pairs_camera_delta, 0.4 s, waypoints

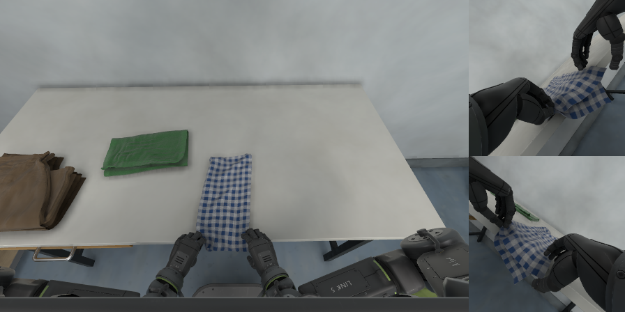R 37 260 603, -28 20 94, -20 -97 15, 48, tips 13 9 105, 17 69 106, 3 69 105, -11 70 102, -23 72 92. L -95 250 603, 22 6 97, -32 95 1, 0, tips 13 -38 102, 19 -47 105, 3 -47 105, -11 -42 102, -24 -44 92. Base. Head 0 54. Camera 1454, 0 -58 -81

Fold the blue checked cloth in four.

R: position x=-3 y=-2 z=+10 rotation rx=+8.9 ry=+3.5 rz=-0.8 grip=+1 thumb thumb_x=+0 thumb_y=+0 thumb_z=+0 index index_x=+0 index_y=+0 index_z=+0 middle middle_x=+0 middle_y=+0 middle_z=+0 ring ring_x=+0 ring_y=+0 ring_z=+0 little little_x=+0 little_y=-1 little_z=+0 | L: position x=+0 y=+0 z=+0 thumb thumb_x=+2 thumb_y=-13 thumb_z=-6 index index_x=-2 index_y=+10 index_z=-4 middle middle_x=+0 middle_y=+4 middle_z=-2 ring ring_x=+0 ring_y=-1 ring_z=+0 little little_x=+0 little_y=+0 little_z=+0 | base forward=+0 left=+0 turn_left=+0.0
